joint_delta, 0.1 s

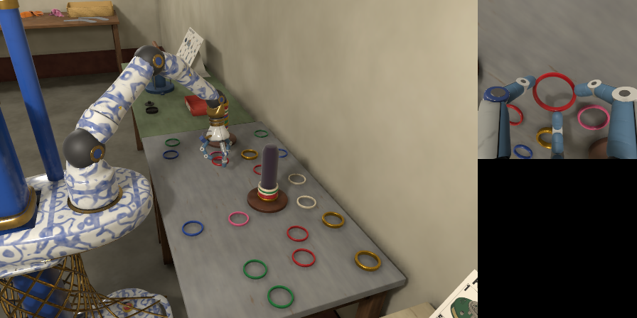R joints -41 52 -14 83 3 51 -65, 526 245 53, 1 -17 -99, -8 98 -17, 62, tips 0 -47 149, 30 19 134, -30 18 133. Torso joints 556. Base. Camera 168 -989 837, 29 80 -52, 95 -33 2

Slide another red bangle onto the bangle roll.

R522441500504490551475485t500509499i495496498m504497499 B500500500
